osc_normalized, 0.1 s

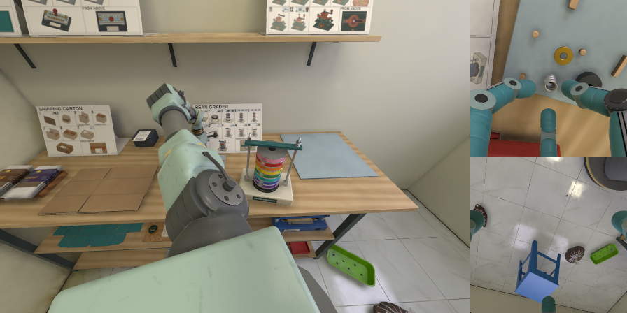R 281 -517 321, 0 0 -100, 42 91 0, 140, tips 0 -79 146, 67 39 146, -68 39 147. L 56 796 63, 0 0 -100, 54 -84 0, 32, tips 0 24 147, 21 -12 147, -20 -12 147. Base. Head 74 41. Camera 46 82 647, 21 72 -66, 96 -28 0

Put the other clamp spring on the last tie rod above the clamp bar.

[0.000, 0.000, 0.000, 0.000, 0.000, 0.000, -0.96, 0.000, 0.000, 0.000, 0.000, 0.000, 0.000, 0.000, 0.000, 0.000, -0.002, -0.003, -0.029, 0.000, 0.000, 0.000, 0.55, 0.000, 0.000, 0.000, 0.000, 0.000, 0.000, 0.000, 0.000, 0.000, 0.000, 0.000, 0.000, 0.000, 0.000]
